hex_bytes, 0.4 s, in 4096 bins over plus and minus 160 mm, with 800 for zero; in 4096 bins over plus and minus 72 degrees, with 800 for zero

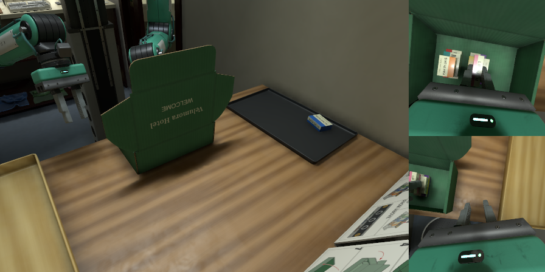R -311 368 553, 27 88 -38, -58 -17 -79, 30. L -108 463 643, 23 91 -34, -82 -1 -57, 21. Base. Camera 1279, 2 61 80, 100 -4 0

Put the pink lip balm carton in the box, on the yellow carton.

800800800800800800B928207FB7BE800800800AC3800800800
